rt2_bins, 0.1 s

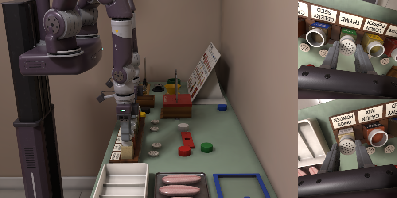R 277 -290 121, -1 0 -100, 4 100 0, 37. L 282 -72 122, -1 1 -100, -3 100 1, 37. Base. Camera 415 -1521 649, -4 95 -31, 100 3 -3

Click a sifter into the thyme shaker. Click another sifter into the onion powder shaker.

0 128 128 125 128 128 128 182 128 128 125 128 128 128 182 128 128 128
